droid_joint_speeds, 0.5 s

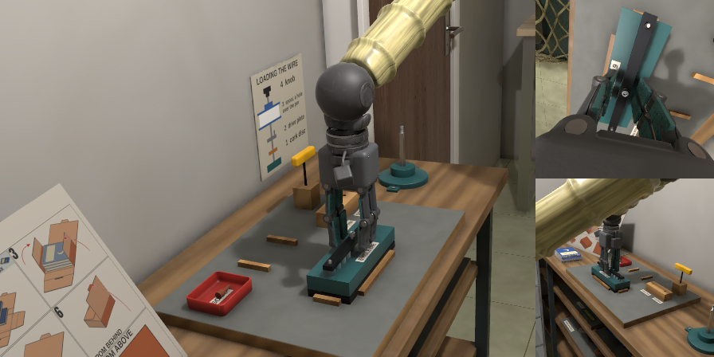R joints 131 28 58 120 -62 -66 -14, 582 -18 90, 0 0 -100, 100 0 0, 36. Torso joints 520. Base. Camera 191 883 568, 48 -80 -36, -87 -48 -10

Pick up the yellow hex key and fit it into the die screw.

[0.07, 0.04, 0.07, -0.06, 0.11, -0.12, -0.05, 0.32, -0.002, 0.000, 0.000, 0.000]
